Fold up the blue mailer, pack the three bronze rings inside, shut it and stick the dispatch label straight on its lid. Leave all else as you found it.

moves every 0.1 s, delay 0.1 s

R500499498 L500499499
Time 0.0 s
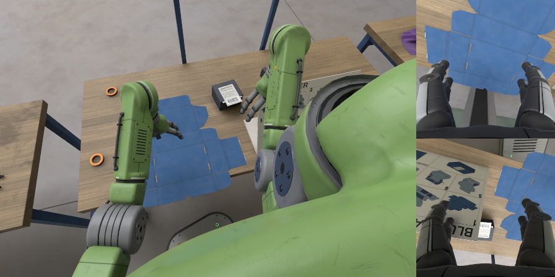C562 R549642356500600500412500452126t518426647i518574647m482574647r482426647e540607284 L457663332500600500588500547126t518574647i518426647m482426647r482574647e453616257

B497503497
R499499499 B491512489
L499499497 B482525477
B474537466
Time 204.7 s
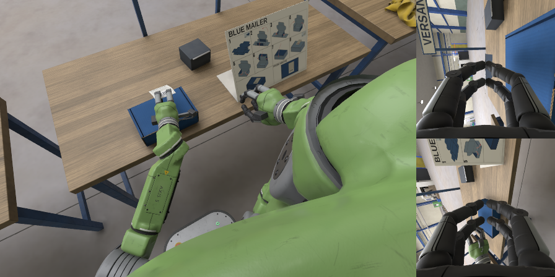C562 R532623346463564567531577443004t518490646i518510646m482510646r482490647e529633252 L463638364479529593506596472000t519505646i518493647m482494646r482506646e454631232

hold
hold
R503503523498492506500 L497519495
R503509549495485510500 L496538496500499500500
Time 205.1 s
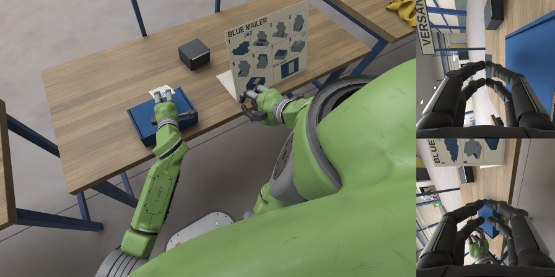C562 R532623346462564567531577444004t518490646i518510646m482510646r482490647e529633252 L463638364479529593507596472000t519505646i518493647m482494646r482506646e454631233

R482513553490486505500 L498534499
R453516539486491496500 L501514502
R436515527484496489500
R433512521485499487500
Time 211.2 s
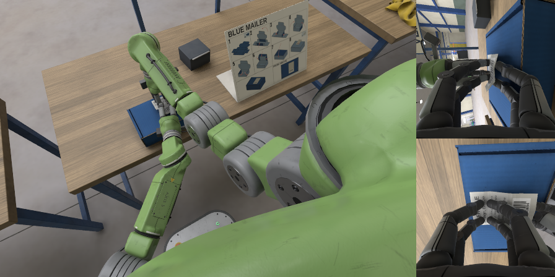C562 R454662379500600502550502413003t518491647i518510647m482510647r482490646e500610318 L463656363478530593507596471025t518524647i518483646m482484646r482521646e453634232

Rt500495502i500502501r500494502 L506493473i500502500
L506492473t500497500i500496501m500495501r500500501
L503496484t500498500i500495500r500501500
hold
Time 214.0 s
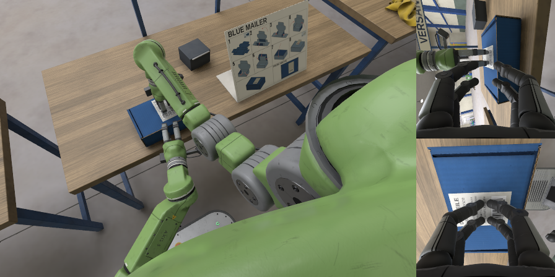C562 R459662371500600500550500413004t518490646i518510647m482510646r482490646e505615310 L468654339478529593507596472026t518521647i518479647m482479647r482521646e446634213

R507489488t500500501
R512493478t500501500r500501500
R513502478
R509511486
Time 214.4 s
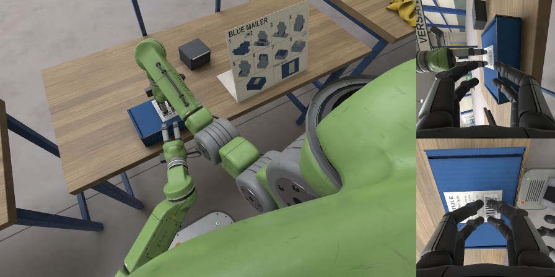C562 R462659366500600500550500413004t518490647i518510647m482510647r482489647e508615306 L469653339478529593507596472026t518521647i518479647m482479647r482521646e446634212

R503515495
R501514499
R500510500r500499500
R501510499m500499500
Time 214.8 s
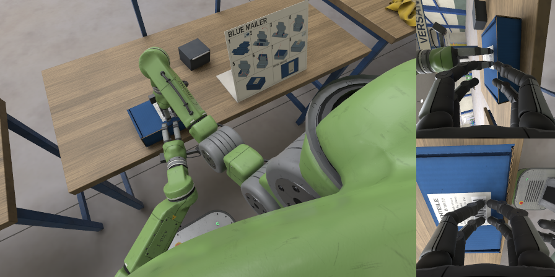C562 R463663363500600501550501413003t518492646i518510647m482511647r482491646e510618305 L468653339478529593507596472026t518521647i518479647m482479647r482521646e446634213

R501505499t500498501r500498501
R501496499t500498501
R501481498t500498501r500498501
R503463496
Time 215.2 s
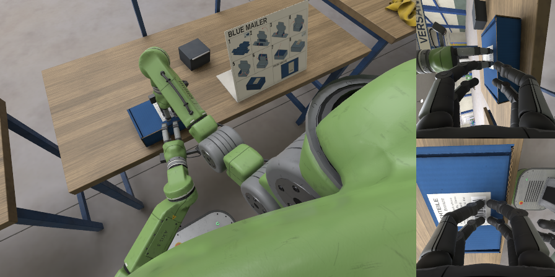C562 R464662363500600500550500413004t518490647i518510647m482510647r482490647e510617304 L469654339478529593507596472026t518521647i518479647m482479647r482521646e446634213

R503463494r500500499
R503479495t500501500r500501500
hold
hold
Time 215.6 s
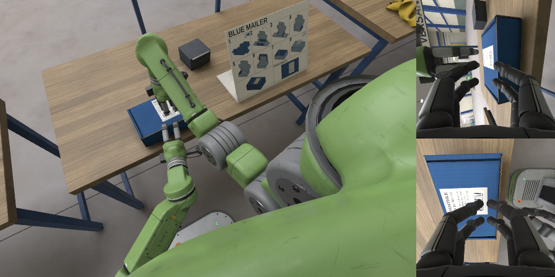C562 R465651361500600500550500413005t518489647i518510647m482510647r482490647e510612304 L469653339478529593507596472026t518521647i518479647m482479647r482521646e446634213

hold
hold
hold
L502499497
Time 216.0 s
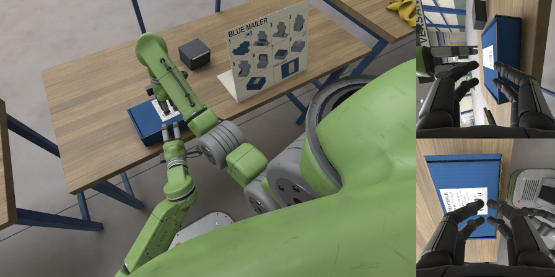C562 R465651361500600500550500413004t518490647i518510647m482510647r482490647e510612304 L469653339478529593507596472026t518521647i518479647m482479647r482521646e446634212

R500499498
R500499498 L501500498
hold
hold
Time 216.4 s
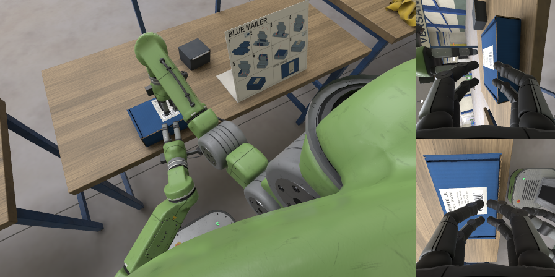C562 R465651361500600500550500413004t518490647i518510647m482510647r482490647e510612304 L469653338478529593507596472026t518521647i518479647m482479647r482521646e446634212

R507496501t500498500i500502500m500502500r500498500e504494499 L496498494t500503500i500497500m500497500r500503500e500501500
R514493502t500492500i500508500m500508500r500492500e504495499 L492495488t500508500i500492500m500491500r500508500e494496487
R524488504t500487500i500513500m500513500r500487500 L486491480t500509500i500491500m500491500r500509500
R532485505t500484500i500517500m500517500r500483500 L480489473t500506500
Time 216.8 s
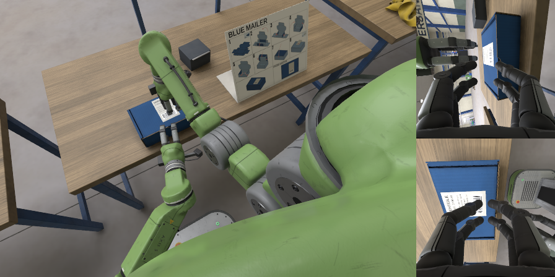C562 R468650362500600500550500413012t518486647i518514647m482514647r482486647e511611303 L467653335478529593507596472036t518526647i518475647m482474647r482526646e445634210

R537482506t500486500i500514500m500515500r500485500 L476488469
R538481507 L476487469
R533484506 L479489473
R526488505i500502500 L484492480
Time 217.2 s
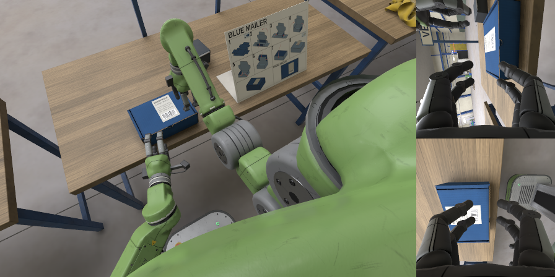C562 R484642365500600500550500413044t518469647i518530647m482530647r482470647e519607302 L456648322479530593507596471045t518530647i518470647m482470647r482531646e438628194

R515493503 L491495489
L497498496
hold
hold
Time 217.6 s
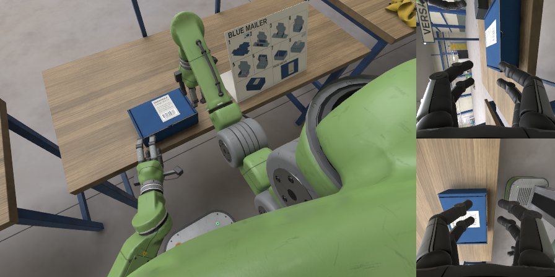C562 R488640366500600500550500413045t518469647i518530647m482531647r482469647e520606302 L454647320478529593507596471045t518530647i518470647m482470647r482531646e437627190

hold
hold
hold
hold
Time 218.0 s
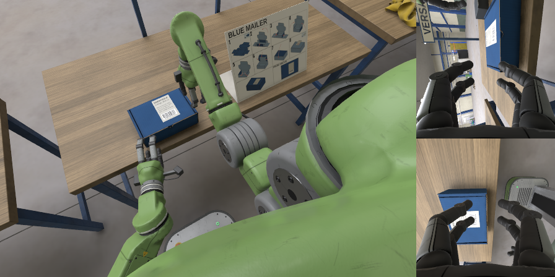C562 R488640366500600500550500413045t518469647i518530647m482531647r482469647e520606302 L454647320478529593507596472045t518530647i518470647m482470647r482531646e437627190

hold
hold
hold
hold
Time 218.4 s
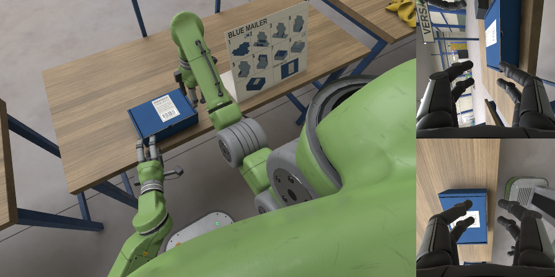C562 R488640366500600500550500413045t518469647i518530647m482531647r482469647e520606302 L454647320478529593507596472045t518530647i518470647m482470647r482531646e437627190

done
